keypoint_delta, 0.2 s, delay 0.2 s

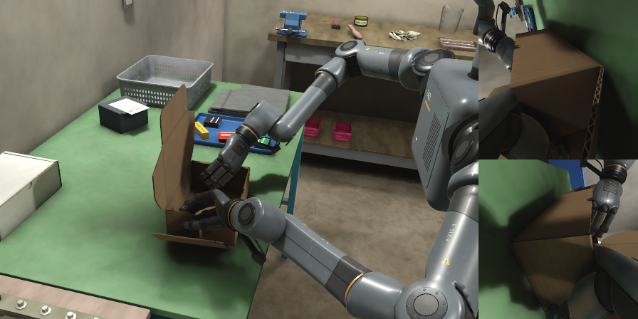R -37 661 1063, -64 77 6, -17 -7 -98, 7, tips 16 36 123, 25 61 123, 6 59 125, -14 61 120. L -78 633 844, -86 48 14, -16 1 -99, 4, tips 15 -35 123, 24 -55 125, 6 -55 123, -13 -54 121. Base. Camera 1548, 2 49 87, 100 -5 0

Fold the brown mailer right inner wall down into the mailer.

R504514503491492492494493506t502512496i500499500m500496497r500500500 L492425457522544471534534544t501520500i502480499m500480501r498478500 B500500500
